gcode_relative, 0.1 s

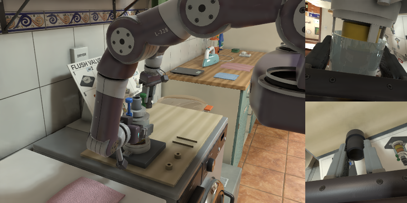R 617 -323 937, 17 -5 -98, 24 97 -1, 30. L 491 -16 956, 13 -96 -25, 99 13 0, 84. Base. Camera 86 666 1339, 43 -83 -35, -89 -46 2

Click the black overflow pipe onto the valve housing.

T1 G91 G1 X-7.0 Y16.9 Z14.0 A0.4 B0.0 C1.8 S0.0
T2 G91 G1 X0.0 Y0.0 Z0.0 A0.0 B0.0 C0.0 S75.0
